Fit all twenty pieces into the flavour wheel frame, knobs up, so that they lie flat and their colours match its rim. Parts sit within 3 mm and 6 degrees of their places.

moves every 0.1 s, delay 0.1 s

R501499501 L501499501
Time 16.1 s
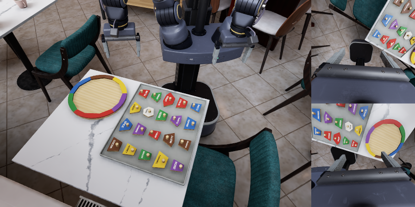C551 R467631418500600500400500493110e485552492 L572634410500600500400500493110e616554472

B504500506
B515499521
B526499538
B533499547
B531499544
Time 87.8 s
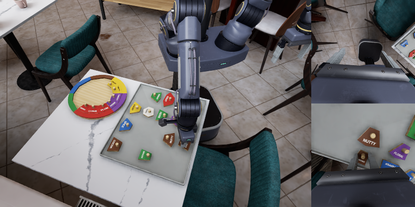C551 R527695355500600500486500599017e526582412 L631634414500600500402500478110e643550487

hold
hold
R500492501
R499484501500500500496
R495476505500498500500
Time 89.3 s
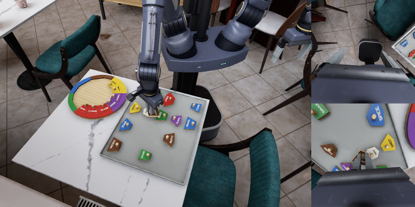C551 R489683391500600499427501569011e497562437 L631634414500600500402500478110e643550487

R453499544501476500500
R453499544500476500500
R454499544500476501500
R453499544500476501500
R453499544500475501500
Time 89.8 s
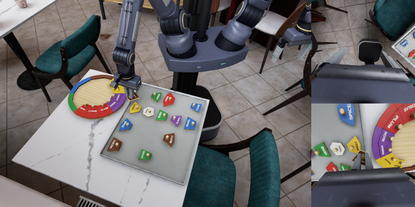C551 R464683414500600500405500531011e485559452 L631634414500600500402500478110e643550487

R453499544500476500500
R454500543500476500500
R456499541500477500500
R460500539500479501500
R466501533500482501500
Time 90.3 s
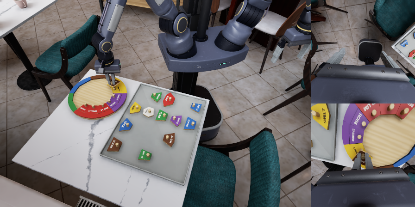C551 R443683434501600499400501493011e479560459 L631634414500600500402500478110e643550487

R473503526500486501500
R483508517500491500500
R490513510500494500500
R496513504
R499509502
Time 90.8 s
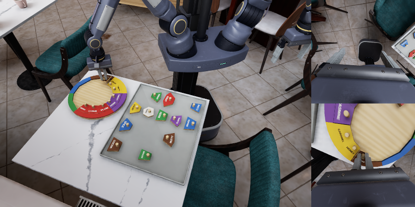C551 R432689444501600500403500474011e471564461 L631634414500600500402500478110e643550487

R501504501
hold
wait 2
R501500501
R501501501
R501502501500499500500
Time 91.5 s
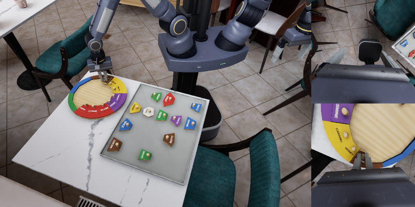C551 R432690444500600500403500474011e470565461 L631634414500600500402500478110e643550487

R500503501
R500505501
R501505502
R501503502
R501502502
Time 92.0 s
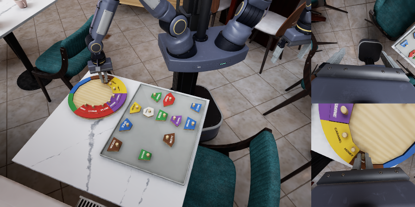C551 R432693444500600500404500473011e469567460 L631634414500600500402500478110e643550487

hold
R501500501
hold
hold
R501499501500500500513
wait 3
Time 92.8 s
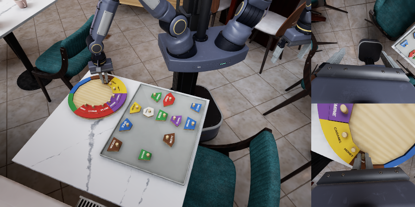C551 R432693444500600500404500473012e469567460 L631634414500600500402500478110e643550487

hold
hold
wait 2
R500492501
R501485499
R503482493
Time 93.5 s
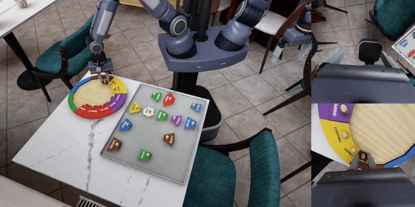C551 R432692444500600500404500473024e469566460 L631634414500600500402500478110e643550487

R506485484500500500508
R509491470
R513496457
R516499450
R516500449
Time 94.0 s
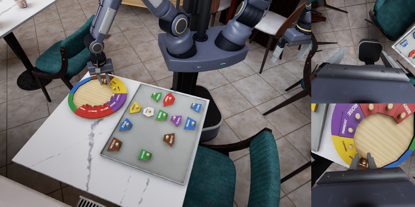C551 R437686429500600500404500473032e474565455 L631634414500600500402500478110e643550487

R517500448
R517499447
R517498448
R517499448
R516499449
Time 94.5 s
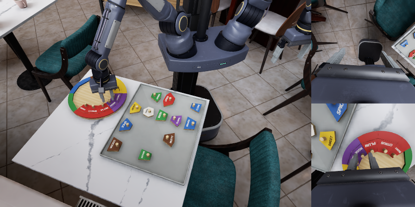C551 R444686404500600500404500473032e475569445 L631634414500600500402500478110e643550487

R516499448
R516499449
R516499449
R516499449
R516499451
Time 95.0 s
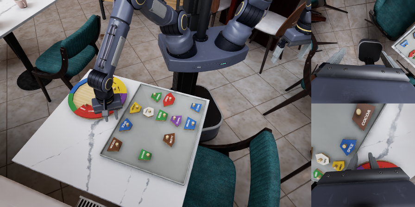C551 R453686373500600500404500473032e480580427 L631634414500600500402500478110e643550487

R514499457
R512500463
R508502474
R506504483
R503504492
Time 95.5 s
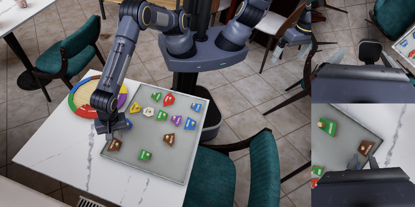C551 R458687354500600500404500473032e483590417 L631634414500600500402500478110e643550487

R502503497
hold
hold
hold
hold
R500505500
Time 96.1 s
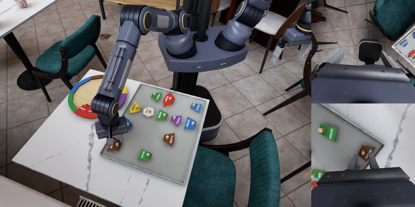C551 R459689352500600500404500473032e483591416 L631634414500600500402500478110e643550487

R500511500
R500513500
R500510500
R501507501
R501504501500500500475
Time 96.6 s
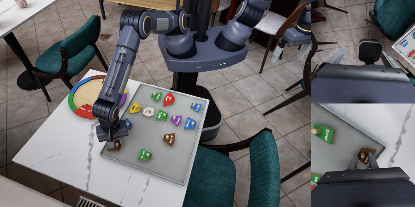C551 R459694351500600500404500473032e483595414 L631634414500600500402500478110e643550487

hold
R500500501
hold
hold
hold
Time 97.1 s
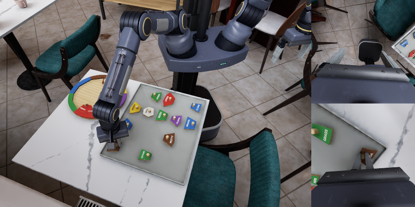C551 R459695351500600500404500473011e483595414 L631634414500600500402500478110e643550487

hold
hold
R501499501500500500504
hold
R501498501
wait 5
R500492501
R500483503500501501500
R497476511500503501500
